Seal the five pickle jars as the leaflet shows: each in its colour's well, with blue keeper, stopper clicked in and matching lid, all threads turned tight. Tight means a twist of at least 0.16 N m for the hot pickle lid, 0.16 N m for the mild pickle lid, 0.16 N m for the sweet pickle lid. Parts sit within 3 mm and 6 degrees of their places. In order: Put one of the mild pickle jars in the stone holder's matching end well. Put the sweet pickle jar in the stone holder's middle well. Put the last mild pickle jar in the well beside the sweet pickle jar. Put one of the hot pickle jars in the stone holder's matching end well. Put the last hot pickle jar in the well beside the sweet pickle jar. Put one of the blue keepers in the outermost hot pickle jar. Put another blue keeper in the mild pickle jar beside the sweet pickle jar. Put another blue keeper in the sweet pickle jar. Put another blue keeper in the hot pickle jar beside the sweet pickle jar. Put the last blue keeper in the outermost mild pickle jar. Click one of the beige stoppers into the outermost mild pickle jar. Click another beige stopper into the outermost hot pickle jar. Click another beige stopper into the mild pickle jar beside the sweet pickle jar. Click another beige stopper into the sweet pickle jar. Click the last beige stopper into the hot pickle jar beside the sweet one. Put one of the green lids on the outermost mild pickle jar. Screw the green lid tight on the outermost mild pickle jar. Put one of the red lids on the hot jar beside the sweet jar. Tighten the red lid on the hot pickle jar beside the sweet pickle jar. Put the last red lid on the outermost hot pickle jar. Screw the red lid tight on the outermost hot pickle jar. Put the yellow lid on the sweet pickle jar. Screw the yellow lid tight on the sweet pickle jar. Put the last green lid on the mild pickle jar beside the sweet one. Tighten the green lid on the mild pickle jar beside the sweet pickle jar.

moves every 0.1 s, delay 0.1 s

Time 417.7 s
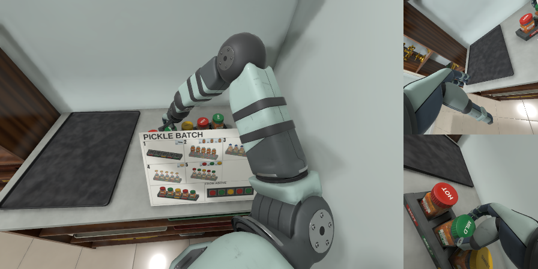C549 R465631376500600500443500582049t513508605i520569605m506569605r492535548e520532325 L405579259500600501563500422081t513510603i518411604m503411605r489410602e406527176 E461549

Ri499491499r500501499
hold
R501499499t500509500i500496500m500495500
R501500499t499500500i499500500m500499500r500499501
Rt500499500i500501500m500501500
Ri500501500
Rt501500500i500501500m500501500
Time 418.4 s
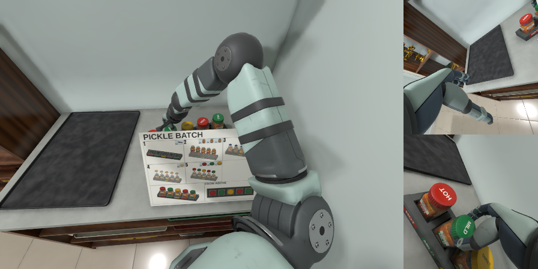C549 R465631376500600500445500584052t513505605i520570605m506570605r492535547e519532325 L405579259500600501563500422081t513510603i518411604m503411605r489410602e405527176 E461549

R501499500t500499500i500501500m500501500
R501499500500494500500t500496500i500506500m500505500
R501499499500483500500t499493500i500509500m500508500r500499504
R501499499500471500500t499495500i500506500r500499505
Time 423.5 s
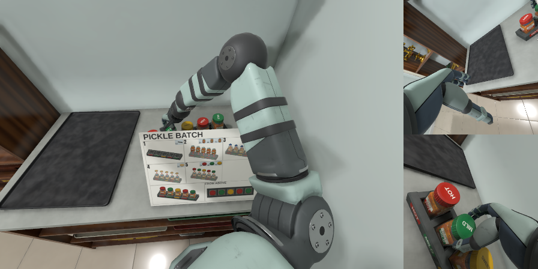C549 R465631375500600500433500574064t513501605i520578605m505577605r492534550e521532326 L405579259500600501563500422081t513510603i518411604m503411605r489410602e406527176 E461549

R500499500500458501500r500500504
R500499500500456501500
R500499500500455501500
R501500499500455501500r500500501
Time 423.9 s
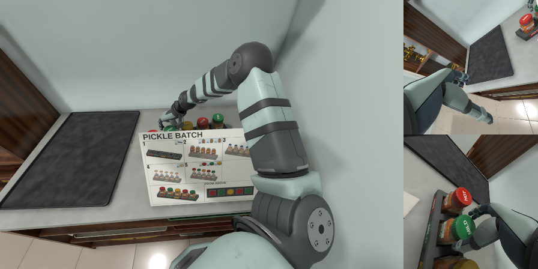C549 R465631375500600500402500522066t513500605i520579605m505579605r492533555e527537331 L405579259500600501563500422081t513510603i518411604m503411605r489410602e405527176 E461549

R501500499500459501500
R500499499500465501500
R501499499500476500500
R501499498500488500500
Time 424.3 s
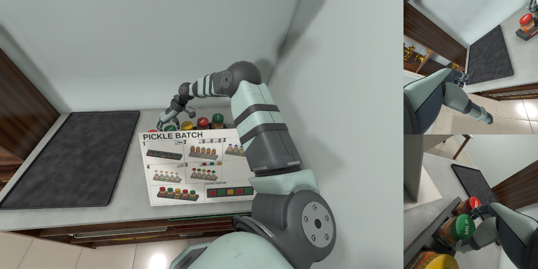C549 R465631375500600500405500467066t513500605i520579605m505579605r492533555e525549336 L405579259500600501563500422081t513510603i518411604m503411605r489410602e405527176 E461549

hold
hold
hold
Rt500502500i500497500m500496500
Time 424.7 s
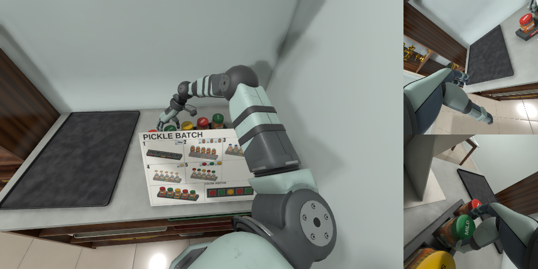C549 R465631375500600500408500462066t513500605i520579605m505579605r492533555e524551337 L405579259500600501563500422081t513510603i518411604m503411605r489410602e405527176 E461549

Rt500504500i500495500m500495500
Ri500495500m500495500
Rt500504500i500495500m500495500
Rt500504500i500495500m500495500
Rt500504500i500495500m500495500
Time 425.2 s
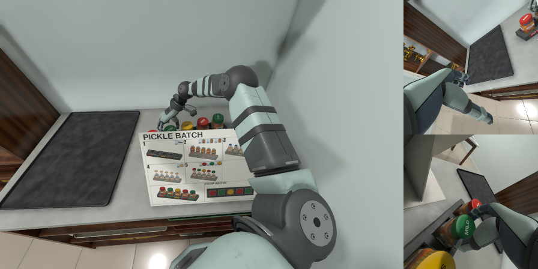C549 R465631375500600500408500462057t513504605i520573605m505573605r492533555e524551337 L405579259500600501563500422081t513510603i518411604m503411605r489410602e405527176 E461549

Rt500504500i500495500m500495500
Ri500498500m500498500
Rt500512499i499494500m500495499r500501498
Rt501522498i499490499m500491498r500500497
R501499499500507500500t501523497i499489499m500489498
R501499499500518500500t502524496i499487498m500487497r500500498
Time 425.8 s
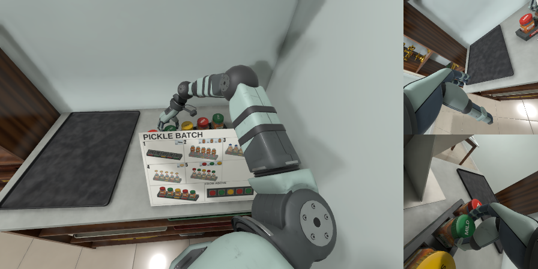C549 R465631375500600500408500462050t512507605i520570605m505570605r492534554e524551337 L405579259500600501563500422081t513510603i518411604m503411605r489410602e405527176 E461549

R501499499500530500500r500500498
R502499499500539500500r500500498
R502499499500544499500r500500498e506473488
R502499498500545499500
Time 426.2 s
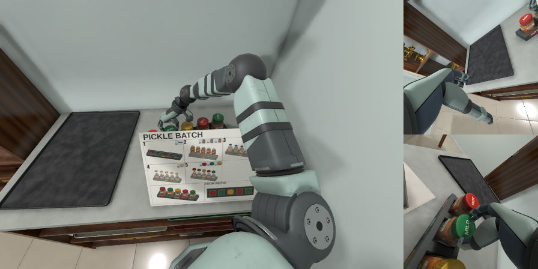C549 R465631375500600500400500499049t512508604i520569605m505569605r492534551e527542333 L405579259500600500563500422081t513510603i518411604m503411605r489410602e405527176 E461549

R502499498500545499500r500500498
R503499499500546499500
R503499499500543499500t506523497r500501498
R504499499501537500500
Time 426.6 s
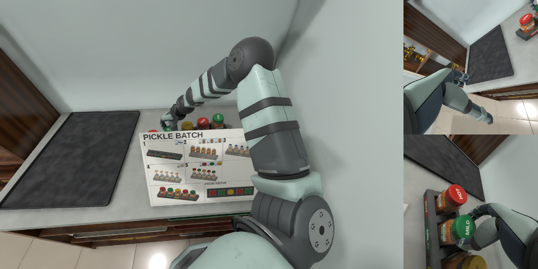C549 R465631375500600499420500560049t509508604i521569605m506570605r492534549e525534328 L405579259500600500563500422081t513510603i518411604m503411605r489410602e405527176 E461549

R504499500501527500500t509523497
R505499501500514499500t512522497m498484497r500501499
hold
Rt514522497
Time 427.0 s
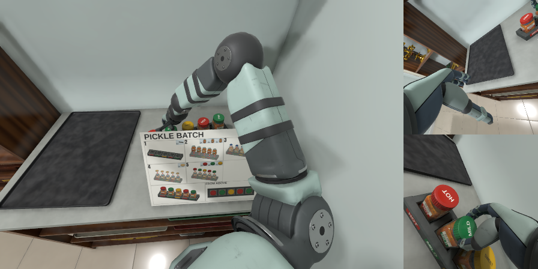C549 R465631374499600500447499584047t506510604i522568605m508572605r492535547e519531325 L405580259500600501563500422081t513510603i518411604m503411605r489410602e406527176 E461549

Rt515522497i496488499r499501500
R506499502500500499500
R506498502500495499500t516522496m496483496
R506498502500492500500
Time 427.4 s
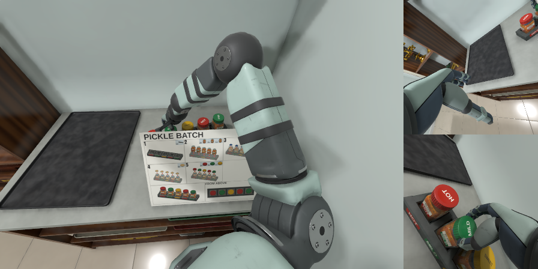C549 R465631374500600500445499584048t508510604i522568605m508572605r491536547e519531324 L405579259500600501563500422081t513510603i518411604m503411605r489410602e406527176 E461549

R506498502500490500500
R505497501500490500500
R504496501499490500500
R504496501499489500500
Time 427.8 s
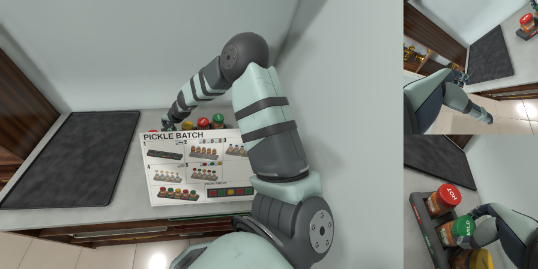C549 R465631374500600501432499574048t515510605i521569606m506571605r491536547e522532326 L405579259500600501563500422081t513510603i518411604m503411605r489410602e406527175 E461549

R504495501500488500500
R503494500500491500500t503521497i497486498m499485497
R503492499500496500500
R503491499t497520497m500486497
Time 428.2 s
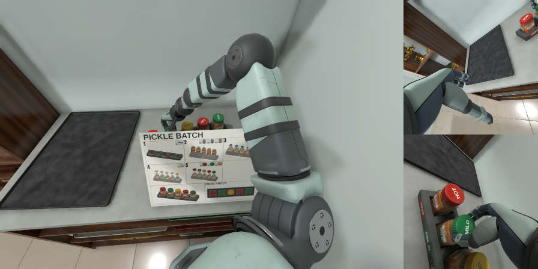C549 R466631374500600500421500562047t521510605i520570606m504570605r491536547e525533327 L405579259500600500563500422081t513510603i518411604m503411605r489410602e406527175 E461549

hold
R502492500t496520496i499485498m501485496
Rt495520496
R502495500
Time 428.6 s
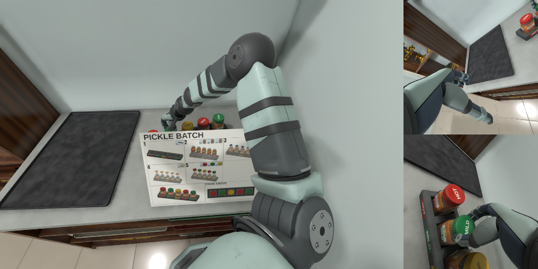C549 R466630374501600499421501561047t520510605i519570606m504570606r491536547e526532326 L406579258500600500563500422081t513510603i518411604m503411605r489410602e406527175 E461549

R502499500t494520496i499485498
R502501500
hold
Rt494521496
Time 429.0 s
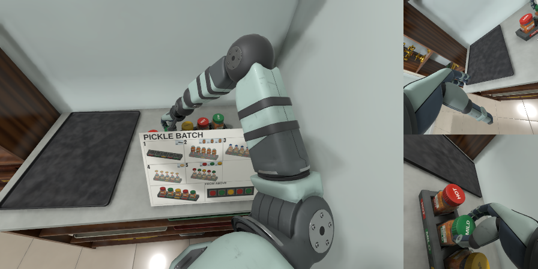C549 R465631375500600500421500562047t518510605i519570605m504570605r491536547e525533327 L405579259500600501563500422081t513510603i518411604m503411605r489410602e406528176 E461549

hold
Rt493521496i500487498m501486497
hold
R502498500500498500500
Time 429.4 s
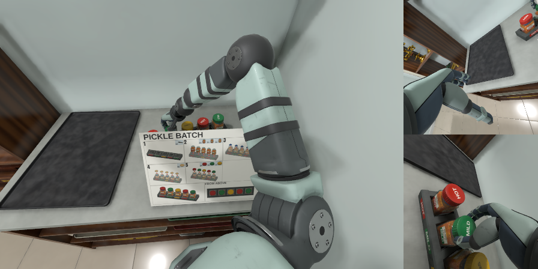C549 R465631375500600500421499562048t514509604i520568605m505570605r491536547e525533328 L405579259500600501563500422081t513510603i518411604m503411605r489410602e406528176 E461549

R501498500
R501496500500498499500
R501495499499498499500
R501493499
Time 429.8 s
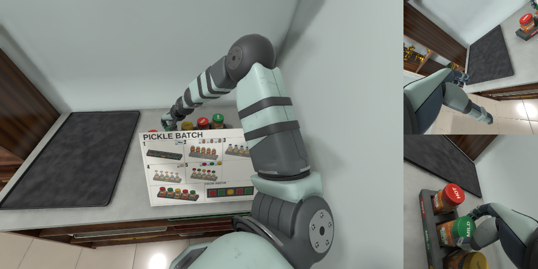C549 R466630375500600500420500560048t512508604i520568605m505570605r491536547e525533327 L405579259500600500563500422081t513510603i518411604m503411605r489410602e405527176 E461549

R501493499500499500500
hold
hold
Rt501523497i498490499
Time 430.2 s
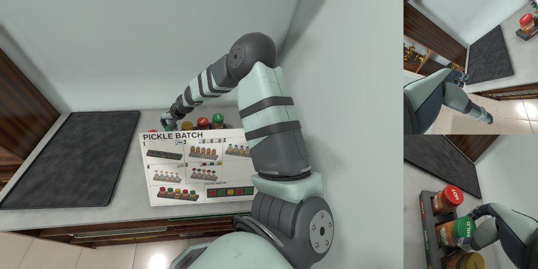C549 R465629375500600500419500559048t512508604i521567605m506570605r491536547e526532327 L405579259500600501563500422081t513510603i518411604m503411605r489410602e405527176 E461549

R501501499
R501505499
R502506499
R501503499
R502501499
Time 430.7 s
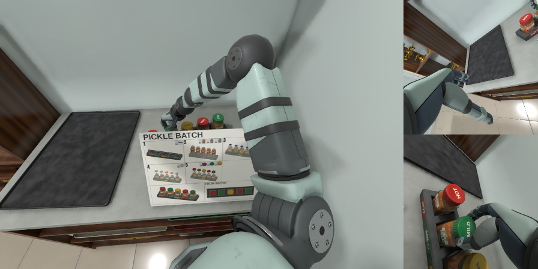C549 R465631375500600500419500559048t512508605i520568605m505570605r491536547e525533328 L405579259500600501563500422081t513510603i518411604m503411605r489410602e405527176 E461549

hold
hold
R502500500500502500500
R502499500500503500500
R502497499500503500500
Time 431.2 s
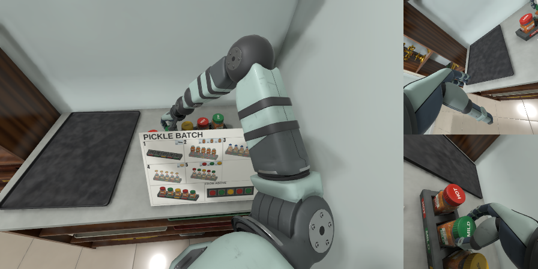C549 R465631375500600500420499560048t512508605i520568605m505570605r491536547e525533328 L405579259500600501563500422081t513510603i518411604m503411605r489410602e405527176 E461549

R502496499499503500500
R501497499
hold
Rt502523496
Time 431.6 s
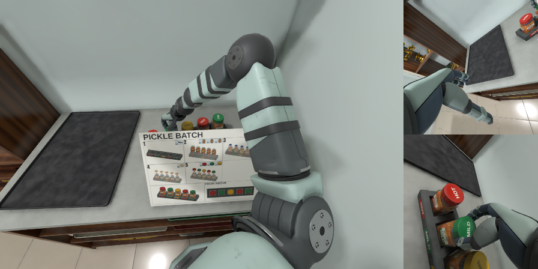C549 R466630375500600500422500563048t512508605i520568605m505570605r491536547e525533327 L405579259500600500563500422081t513510603i518411604m503411605r489410602e405527176 E461549

R501498499
hold
hold
R501500499
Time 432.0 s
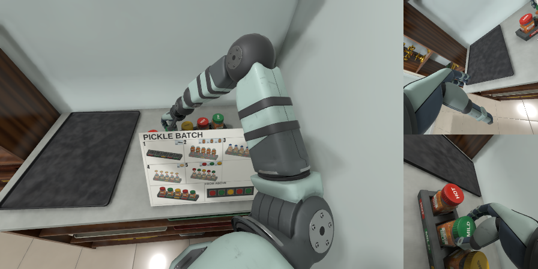C549 R466630375500600500422500563048t513508605i520568605m505570605r491536547e525533327 L405579259500600501563500422081t513510603i518411604m503411605r489410602e405527176 E461549

R501502499
hold
hold
hold
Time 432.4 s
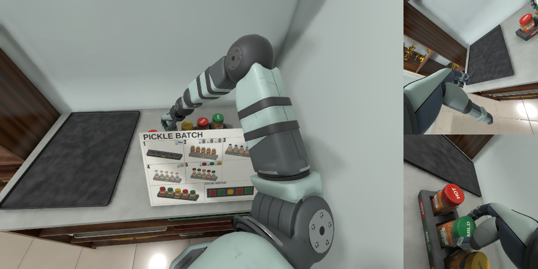C549 R465631375499600500422500563048t513508605i520568605m505570605r491536547e525533328 L405579259500600501563500422081t513510603i518411604m503411605r489410602e405527176 E461549

R502502500t501518498i499492500m500490498
Rt500506500i500497500m500496500
Rt500499500i500501500m500501500
R502501500
R502500500m500501500
R501497500t499500500i500501500m500501500
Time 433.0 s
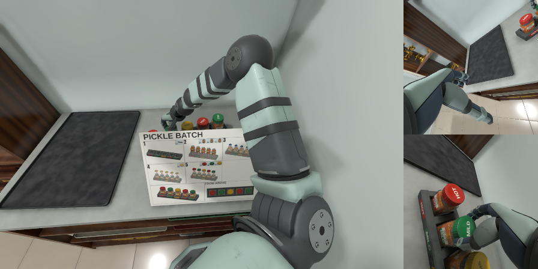C549 R465631375499600500422500563051t514506605i520569605m506571605r491536547e524533328 L405579259500600501563500422081t513510603i518411604m503411605r489410602e405528176 E461549

R501489499t499497500i500503500m500503500
R501479499t499494500i499508500m500507500r500499502
R501467499t499491500i499511500m500508500r500499504
R501459499t500494500i500508500m500505500r500499504
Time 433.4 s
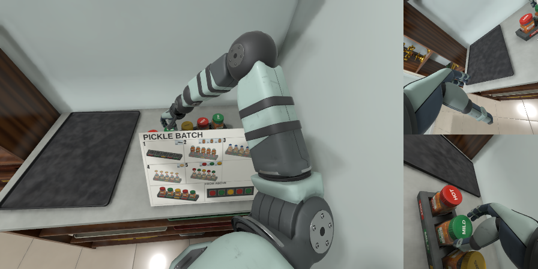C549 R466627375500600500422500563058t513504605i520573605m506575605r491536547e525531326 L405579259500600500563500422081t513510603i518411604m503411605r489410602e405527176 E461549

R500457499t500498500i500502500r500499505
R500461500
R500468500t500501500r501499504
R501476499500500499500
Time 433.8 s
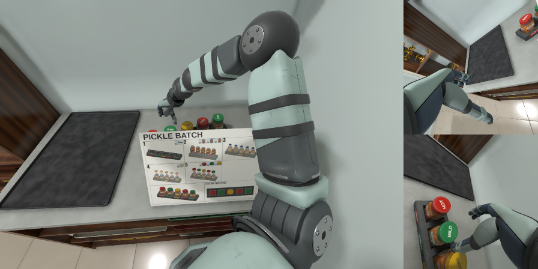C549 R465611375499600500422500563069t513498605i520580605m506579605r491534553e529523320 L405579259500600501563500422081t513510603i518411604m503411605r489410602e405527176 E461549

R501488499
hold
hold
hold
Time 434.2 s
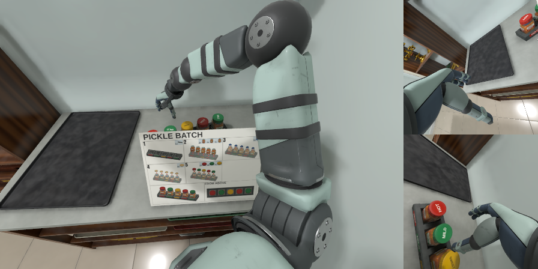C549 R465605375500600500422501563068t513499605i520580605m506579605r492534556e530520318 L405579259500600501563500422081t513510603i518411604m503411605r489410602e405527176 E461549

R501499499
hold
hold
hold
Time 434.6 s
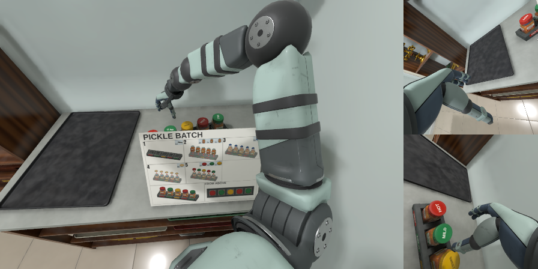C549 R465605375500600500422501563068t513499605i520580605m506579605r492534556e530520317 L405579259500600501563500422081t513510603i518411604m503411605r489410602e405527176 E461549

hold
hold
hold
hold
